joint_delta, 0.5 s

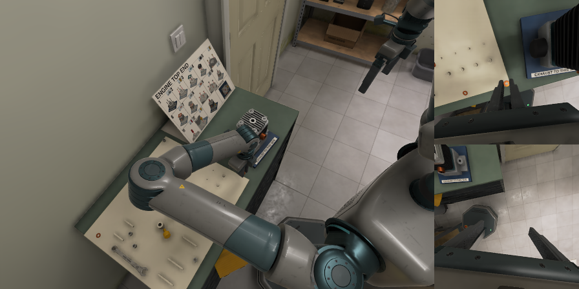R joints 159 -16 130 133 35 50 109, 354 -400 328, 0 0 -100, 0 -100 0, 128. L joints 102 30 -117 126 -94 67 106, 467 117 71, 1 0 -100, 19 -98 0, 16. Torso joints 742. Base. Camera 168 412 988, 44 -27 -86, -62 -78 -6

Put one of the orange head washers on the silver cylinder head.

R500500500499500501500500 L589425586389679564429484 B500500500
